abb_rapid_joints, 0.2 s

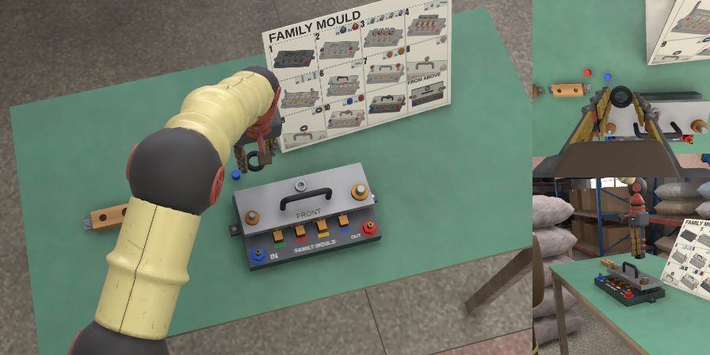R joints 51 28 31 80 2 40 -33, 430 -485 128, 2 0 -100, -33 -94 -1, 42. Torso joints 284. Base. Camera -99 -149 1433, 33 -23 -91, -56 -83 1
MoveAbsJ [51.1,27.8,30.8,80.4,1.6,39.9,-33.1], vmax, fine, tool0;
g_MoveTo 41.6;
Set_torso [283.9];
Set_base [0.0,0.0,0.0];

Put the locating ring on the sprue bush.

MoveAbsJ [56.7,27.6,31.1,80.7,1.0,39.5,-37.8], vmax, fine, tool0;
g_MoveTo 32.0;
